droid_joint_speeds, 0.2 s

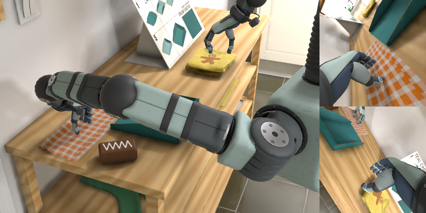R joints 170 53 31 123 45 -20 -51, 439 -231 948, -1 0 -100, 87 49 0, 46, tips 13 10 105, 18 69 105, 3 69 105, -10 69 102. L joints 114 28 35 57 10 -58 -93, 625 214 821, 1 -2 -100, -28 96 -2, 46, tips 13 -10 104, 18 -69 105, 4 -69 106, -10 -69 102. Torso joints 563. Base. Camera -174 835 1502, 53 -66 -53, -78 -62 -2

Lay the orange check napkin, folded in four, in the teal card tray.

[-0.01, -0.01, 0.00, 0.00, 0.00, 0.00, 0.00, 0.43, 0.000, 0.000, 0.000, 0.000, 0.000, 0.000, 0.000, 0.000, 0.000, 0.000, 0.000, 0.000, -0.11, 0.00, 0.00, -0.01, -0.06, 0.06, -0.02, 0.43, 0.000, 0.000, 0.000, 0.000, 0.000, 0.000, 0.000, 0.000, 0.000, 0.000, 0.000, 0.000, 0.000, 0.000, 0.000, 0.00]
